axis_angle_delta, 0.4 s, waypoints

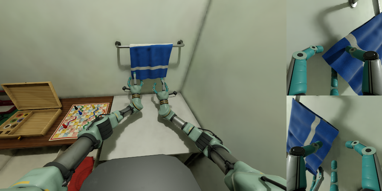R 734 -199 386, 90 0 44, 44 0 -90, 69, tips 0 -43 147, 37 21 147, -37 21 146. L 778 0 422, 88 0 47, -47 0 88, 67, tips 0 42 146, 36 -20 146, -36 -21 146. Base. Head -5 40. Camera 112 -9 795, 76 -7 -65, -9 -100 0

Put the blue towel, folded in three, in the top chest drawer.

right position: 0.0 0.0 0.0; gripper: 7.0; thumb: 0.0 0.0 0.0; index: 0.0 0.0 0.0; middle: 0.0 0.1 0.0
left position: -0.2 0.2 0.1; gripper: 6.8; thumb: 0.0 0.0 0.0; index: 0.0 0.0 0.0; middle: 0.0 0.0 0.0
base: 0.0 0.0 0.0
